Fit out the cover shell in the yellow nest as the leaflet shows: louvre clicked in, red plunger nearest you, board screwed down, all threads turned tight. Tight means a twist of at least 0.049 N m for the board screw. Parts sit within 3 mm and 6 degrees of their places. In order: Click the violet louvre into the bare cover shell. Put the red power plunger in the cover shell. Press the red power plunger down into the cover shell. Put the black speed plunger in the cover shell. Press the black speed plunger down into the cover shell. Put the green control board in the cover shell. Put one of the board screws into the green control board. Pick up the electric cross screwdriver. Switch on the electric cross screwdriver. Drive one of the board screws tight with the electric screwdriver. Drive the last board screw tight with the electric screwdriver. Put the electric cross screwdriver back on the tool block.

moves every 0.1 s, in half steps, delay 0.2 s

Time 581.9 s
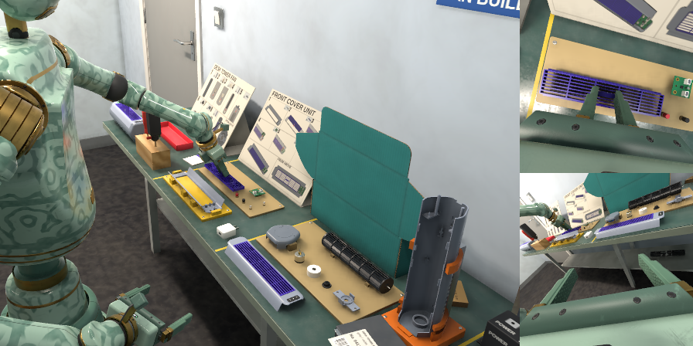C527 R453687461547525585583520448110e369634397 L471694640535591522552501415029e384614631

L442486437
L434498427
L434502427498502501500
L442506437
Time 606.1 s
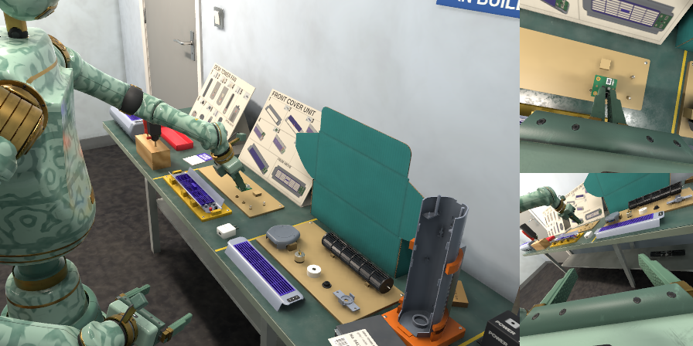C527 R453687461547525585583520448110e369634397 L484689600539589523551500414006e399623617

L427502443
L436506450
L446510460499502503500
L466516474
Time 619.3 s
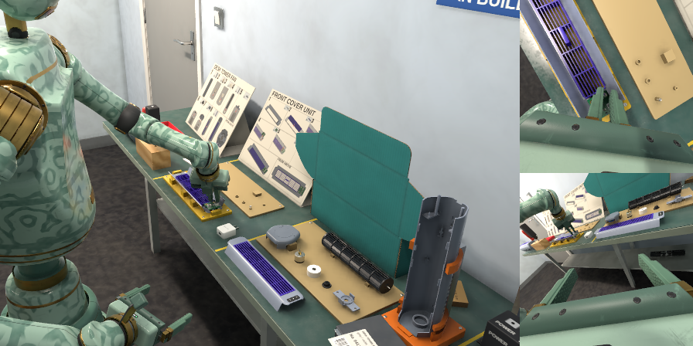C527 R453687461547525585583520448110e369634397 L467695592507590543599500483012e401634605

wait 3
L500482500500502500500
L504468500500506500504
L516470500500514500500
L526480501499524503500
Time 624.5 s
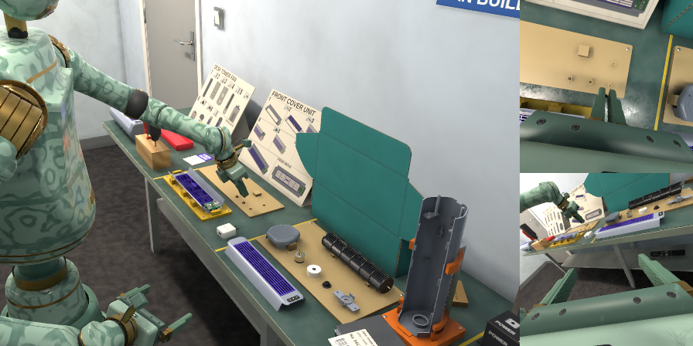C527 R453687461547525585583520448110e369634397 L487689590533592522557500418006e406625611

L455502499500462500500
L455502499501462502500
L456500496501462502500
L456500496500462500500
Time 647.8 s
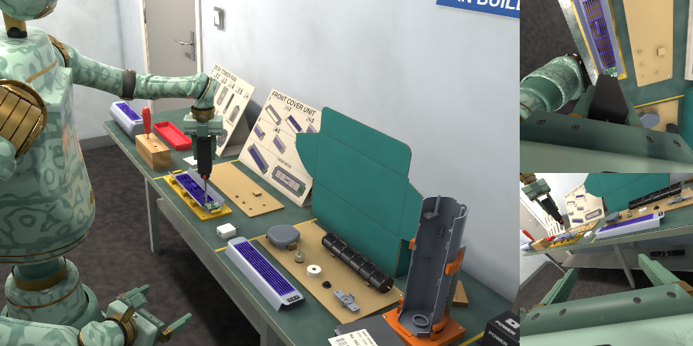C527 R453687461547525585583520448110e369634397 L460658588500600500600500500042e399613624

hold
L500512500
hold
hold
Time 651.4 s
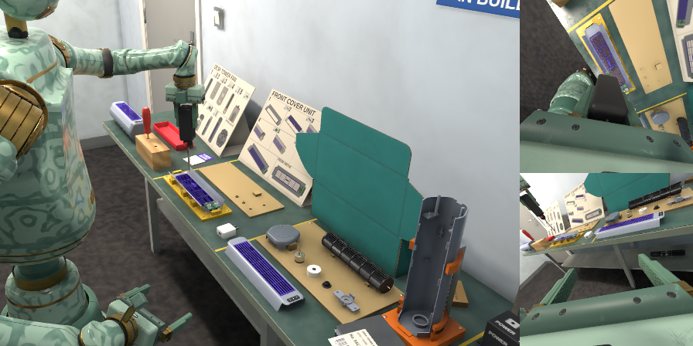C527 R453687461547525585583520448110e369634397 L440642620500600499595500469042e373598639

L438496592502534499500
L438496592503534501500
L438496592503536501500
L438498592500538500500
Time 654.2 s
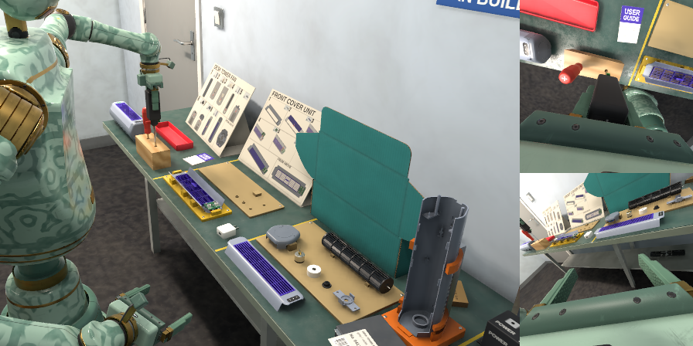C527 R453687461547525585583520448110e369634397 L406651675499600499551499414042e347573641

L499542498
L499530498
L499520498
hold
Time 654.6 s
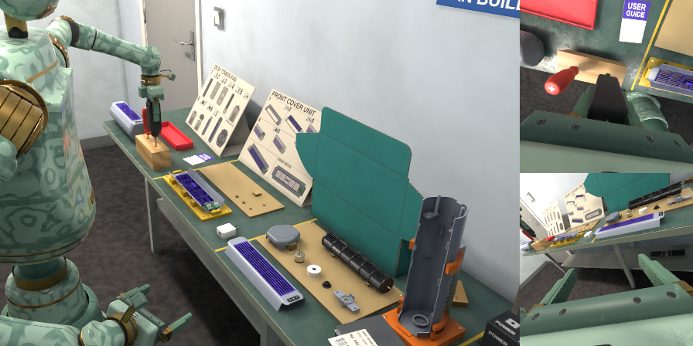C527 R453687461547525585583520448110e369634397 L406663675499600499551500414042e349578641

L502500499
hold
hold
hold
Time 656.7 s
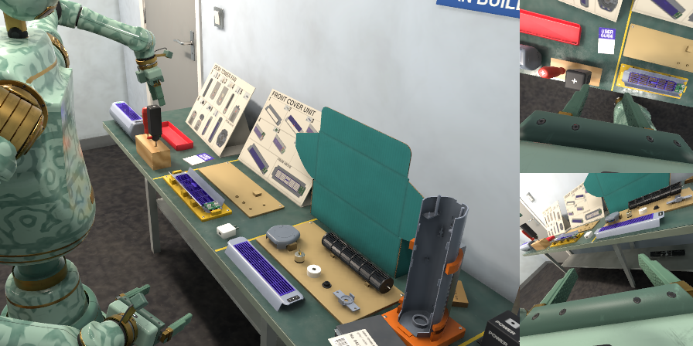C527 R453687461547525585583520448110e369634397 L416639657521597513550500414060e339557636

hold
L502500499501500497500
hold
L500500500500500500500
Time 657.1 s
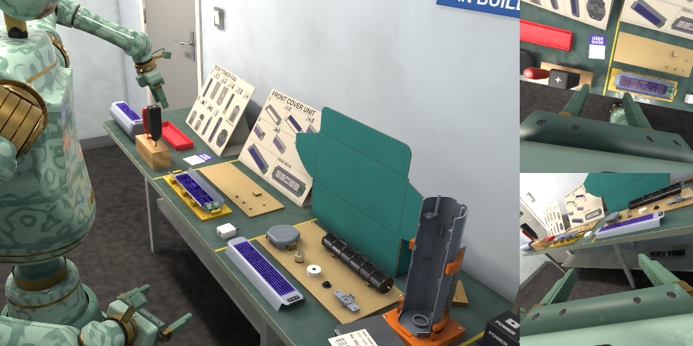C527 R453687461547525585583520448110e369634397 L418639653527595516550500413060e338557635

hold
hold
hold
hold
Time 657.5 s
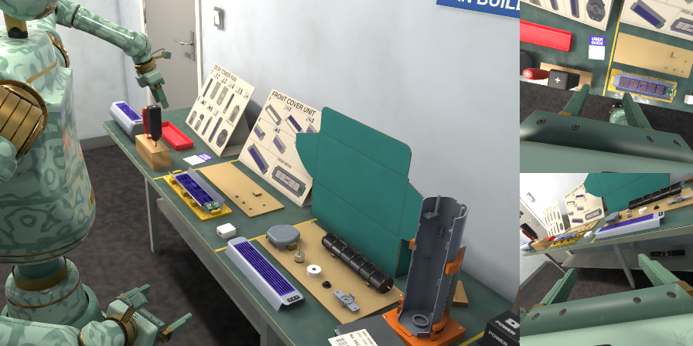C527 R453687461547525585583520448110e369634397 L418639653527595516550500413060e338557635

hold
hold
hold
hold
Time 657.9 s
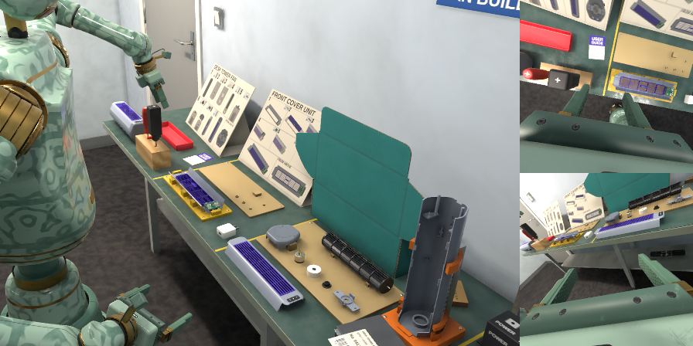C527 R453687461547525585583520448110e369634397 L418639653527595515550500413060e338557635

done
